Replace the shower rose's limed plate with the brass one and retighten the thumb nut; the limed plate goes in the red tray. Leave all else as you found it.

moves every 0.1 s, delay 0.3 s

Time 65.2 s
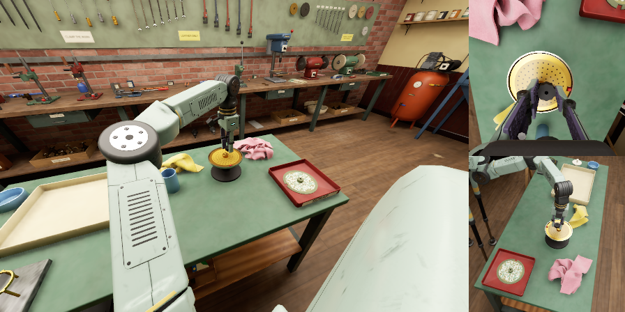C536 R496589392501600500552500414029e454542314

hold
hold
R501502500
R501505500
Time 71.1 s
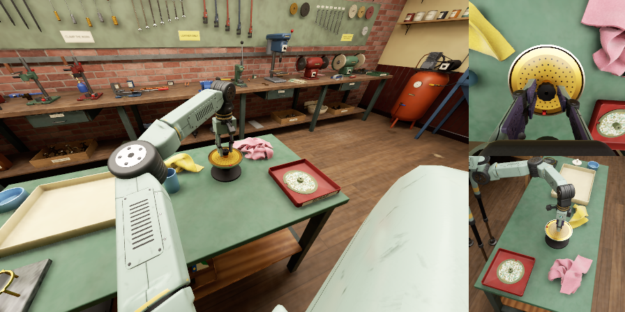C536 R493594394500600500586500551038e451555317

R499500500500446500500
R499500500500445500500
R500500500500445500500
R500500500500444500500
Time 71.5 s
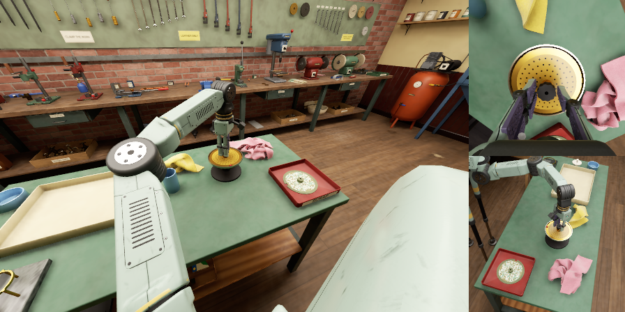C536 R493594394500600500521500598038e451553317

R500499500500444500500
R499499500500444500500
R500500500501444500500
R500500499500444500500
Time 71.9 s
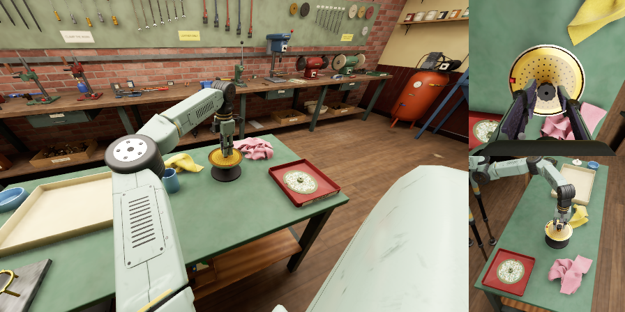C536 R493594394500600500442500581038e451551316

R500500499500445500500
R500500500500444500500
R500500500500446500500
R500500500500446500500
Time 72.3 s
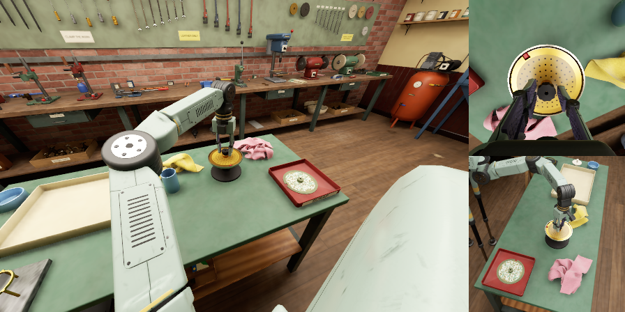C536 R493594394500600500401500511038e452548315

R501499500500445500500
R500500499500444500500e500495498
R500500500500449500500e498503500
R500500500500468500500
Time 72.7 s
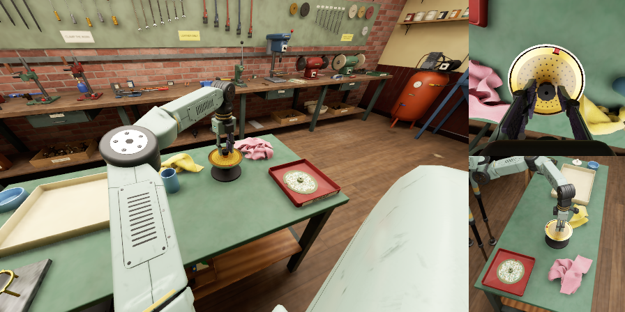C536 R493594394500600500425500433038e452544314

R500500500500488500500
hold
R500500500500500500481
hold
